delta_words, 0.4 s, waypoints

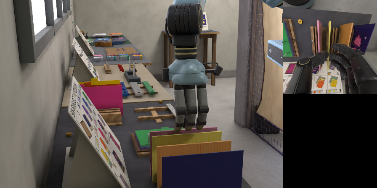R 119 339 971, 2 100 -8, 15 -8 -99, 7, tips 0 -16 176, 30 14 178, 0 14 178, -30 14 178. Camera 526, -1 26 97, 100 2 0

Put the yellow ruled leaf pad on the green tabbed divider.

R right 21 down 11 away 4 tipaway 1 tipleft 1 open 1t500500499i500500500r500500500
